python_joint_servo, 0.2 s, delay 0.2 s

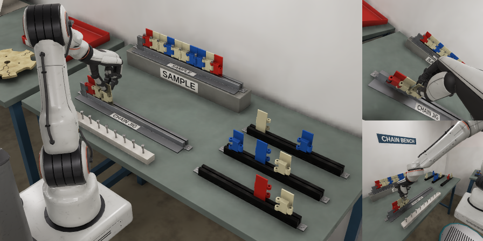R joints -48 15 113 -66 44 79, 526 369 105, 6 -2 -100, 100 -2 6, 0, tips 21 55 177, 34 75 178, 9 76 178, -14 60 80, -31 59 72. Torso joints 516. Base. Camera -471 -874 1097, 60 53 -60, 65 -76 -2
arm.servo_j([-0.841, 0.253, 1.976, -1.159, 0.764, 1.371])
arm.gripper.move(0.000)
arm.move_thumb(0.021, 0.055, 0.177)
arm.move_index(0.034, 0.075, 0.178)
arm.move_middle(0.009, 0.076, 0.178)
arm.move_ring(-0.014, 0.060, 0.080)
arm.move_little(-0.031, 0.059, 0.072)
torso.move(0.516)
base.move(0.000, 0.000, 0.000)

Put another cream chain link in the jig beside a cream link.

arm.servo_j([-0.851, 0.265, 1.958, -1.155, 0.774, 1.367])
arm.move_thumb(0.024, 0.068, 0.173)
arm.move_index(0.033, 0.069, 0.176)
arm.move_middle(0.008, 0.069, 0.175)
arm.move_ring(-0.015, 0.061, 0.079)
arm.move_little(-0.030, 0.059, 0.072)
